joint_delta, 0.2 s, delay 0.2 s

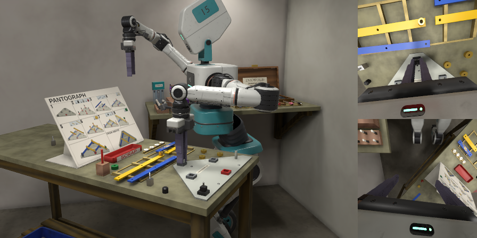R joints 136 22 -103 75 -50 107 -119, 439 -121 322, 0 0 -100, 12 99 0, 128. L joints 97 106 -92 130 -88 94 -15, 263 440 30, 0 -1 -100, -63 -78 1, 16. Torso joints 201. Base. Camera 432 1551 435, -14 -97 -22, -99 15 -2

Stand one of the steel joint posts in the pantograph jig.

L499501499501498498500511 B500500500
